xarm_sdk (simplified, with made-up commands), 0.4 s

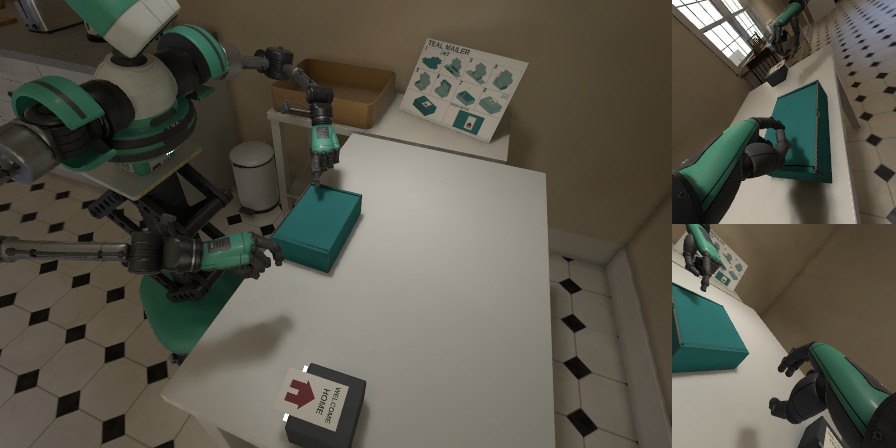R 545 -232 904, 41 30 -86, 61 61 50, 40, tips 15 20 124, 23 75 126, 6 76 125, -10 40 66, -21 39 59. L 487 155 865, 8 -13 -99, -50 85 -15, 0, tips 33 -78 95, 28 -110 121, 5 -40 64, -10 -38 59, -22 -38 54. Base. Camera 867 -608 1476, -29 66 -69, 92 40 1
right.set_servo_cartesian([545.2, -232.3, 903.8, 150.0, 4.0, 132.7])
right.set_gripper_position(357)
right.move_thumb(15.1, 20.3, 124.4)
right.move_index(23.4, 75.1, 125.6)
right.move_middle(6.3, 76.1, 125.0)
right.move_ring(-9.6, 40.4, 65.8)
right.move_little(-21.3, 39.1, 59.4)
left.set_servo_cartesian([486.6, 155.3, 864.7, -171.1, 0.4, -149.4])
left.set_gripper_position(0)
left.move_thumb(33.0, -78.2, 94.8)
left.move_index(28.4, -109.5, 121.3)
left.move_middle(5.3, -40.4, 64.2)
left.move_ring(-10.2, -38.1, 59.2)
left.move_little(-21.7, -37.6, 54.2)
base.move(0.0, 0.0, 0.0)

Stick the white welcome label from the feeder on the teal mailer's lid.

right.set_servo_cartesian([554.7, -262.6, 902.9, 143.1, 4.2, 128.5])
right.set_gripper_position(238)
right.move_thumb(15.6, 29.1, 123.5)
right.move_index(23.4, 66.4, 125.1)
right.move_middle(6.3, 67.1, 124.6)
right.move_ring(-9.6, 40.4, 65.7)
right.move_little(-21.1, 38.7, 58.9)
left.set_servo_cartesian([517.5, 155.4, 873.9, -171.5, 0.2, -153.4])
left.move_thumb(33.6, -77.8, 95.1)
left.move_index(28.5, -109.8, 121.2)
left.move_middle(5.4, -40.4, 64.1)
left.move_ring(-10.3, -38.1, 59.1)
left.move_little(-21.9, -38.0, 54.2)
